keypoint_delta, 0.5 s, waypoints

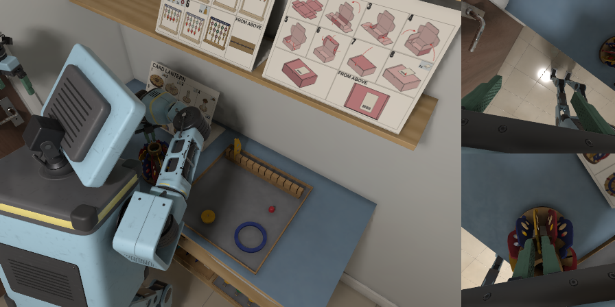R -338 991 923, 0 100 0, 91 0 40, 13. L -747 694 889, -1 100 0, 97 1 -26, 110. Base. Camera 1157, 0 76 65, 100 0 0

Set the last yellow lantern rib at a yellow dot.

R583463502493500508507500495 L499500500502498499502501500 B499500500
